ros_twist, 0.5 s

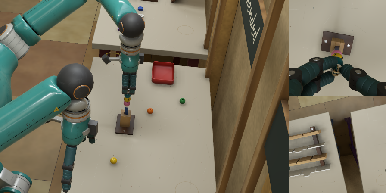R 498 -263 307, 0 0 -100, 0 100 0, 126, tips 0 -75 146, 12 74 147, -12 74 147. L 512 179 164, 1 0 -100, -28 96 0, 5, tips 0 12 146, 12 -9 147, -12 -12 146. Base. Camera 741 -940 1150, -11 74 -66, 97 22 8

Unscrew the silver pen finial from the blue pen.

right_twist: {linear: {x: 0.000, y: 0.000, z: 0.000}, angular: {x: 0.00, y: 0.00, z: 0.00}}
right_gripper: {position: 0.126}
right_thumb: {thumb_x: 0.000, thumb_y: 0.000, thumb_z: 0.000}
right_index: {index_x: 0.000, index_y: 0.000, index_z: 0.000}
right_middle: {middle_x: 0.000, middle_y: 0.000, middle_z: 0.000}
left_twist: {linear: {x: 0.000, y: -0.001, z: 0.000}, angular: {x: 0.00, y: 0.00, z: -0.27}}
left_gripper: {position: 0.015}
left_thumb: {thumb_x: 0.000, thumb_y: 0.016, thumb_z: 0.003}
left_index: {index_x: 0.000, index_y: -0.013, index_z: 0.002}
left_middle: {middle_x: 0.000, middle_y: -0.014, middle_z: 0.003}
cmd_vel: {linear: {x: 0.000, y: 0.000}, angular: {z: 0.000}}
